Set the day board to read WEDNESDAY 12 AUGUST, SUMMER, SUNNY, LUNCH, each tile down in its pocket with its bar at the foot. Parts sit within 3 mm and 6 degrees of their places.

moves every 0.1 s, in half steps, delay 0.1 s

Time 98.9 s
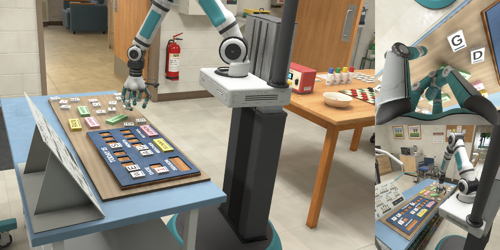C522 R445651689499600500411499454050t500453646i480507593m515521647r484522646l513504622e500503677

R453498625502500498500
R456498621
R458500612
R465502598
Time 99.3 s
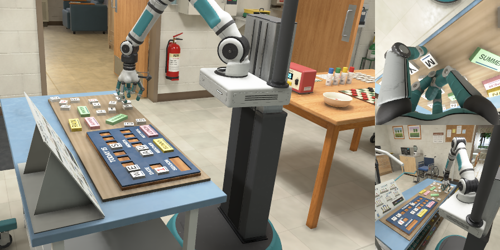C522 R435651715500600500411500454050t500453646i480507593m515521647r484522646l513504622e495510689

R470506582
R479514559
R486522541500498500500
R493518520
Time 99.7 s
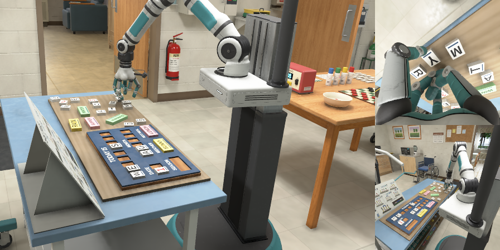C522 R430654728500600500411500453050t500453646i480507593m515521647r484522646l513504622e493516695

R499508510
R500500502
hold
hold
hold
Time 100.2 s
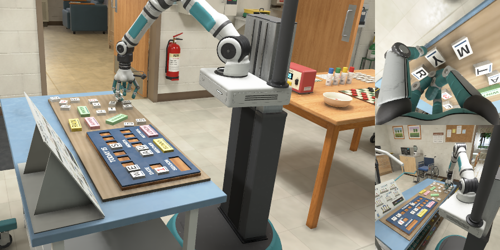C522 R429656730500600500412500453050t500453646i480507593m515521647r484522646l513504622e491519698

hold
hold
hold
R502498498
R502498496
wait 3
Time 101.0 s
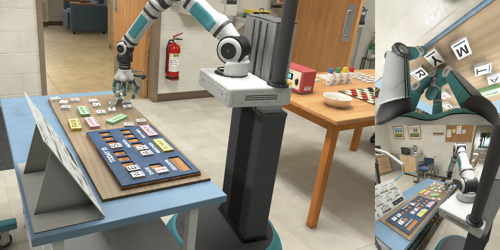C522 R429656730500600500412500453050t500453646i480507593m515521647r484522646l513504622e491519697

R504510500500502500500
R504520498500504500500
R502524498
R502518500
